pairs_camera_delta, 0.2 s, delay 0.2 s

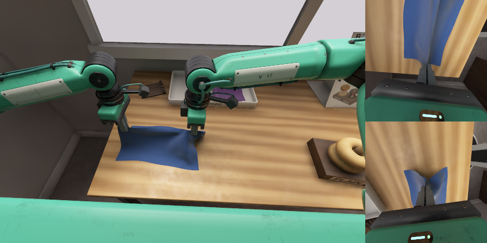R 38 30 522, -1 67 74, -7 73 -67, 2. L -197 19 530, -1 67 74, -7 74 -67, 2. Base. Camera 535, 0 -60 -80

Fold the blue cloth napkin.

R: position x=-2 y=-23 z=-74 rotation rx=-13.6 ry=-0.7 rz=+0.5 grip=-2 | L: position x=-2 y=-23 z=-74 rotation rx=-13.8 ry=-0.6 rz=+0.5 grip=-2 | base forward=+0 left=+0 turn_left=+0.0
